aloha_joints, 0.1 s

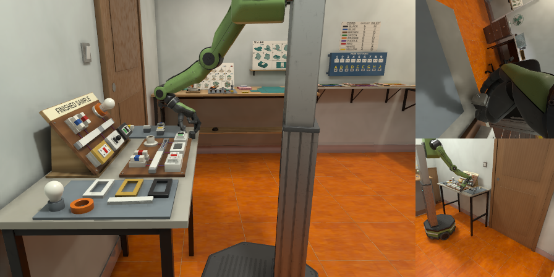R joints 28 5 35 -108 128, 364 -210 835, -28 42 -86, -80 -60 -4, 36, tips 15 21 125, 24 72 125, 7 73 125, -10 40 66. Torso joints 910. Base. Camera -52 1092 1200, 24 -93 -28, -97 -24 -1
[0.490, 0.084, 0.613, -1.884, 2.233, 0.38, 0.015, 0.021, 0.125, 0.024, 0.072, 0.125, 0.007, 0.073, 0.125, -0.010, 0.040, 0.066, 0.910, 0.000, 0.000, 0.000]

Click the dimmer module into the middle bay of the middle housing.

[0.513, 0.079, 0.531, -1.846, 2.234, 0.38, 0.015, 0.021, 0.125, 0.024, 0.072, 0.125, 0.007, 0.073, 0.125, -0.010, 0.041, 0.067, 0.910, 0.000, 0.000, 0.000]
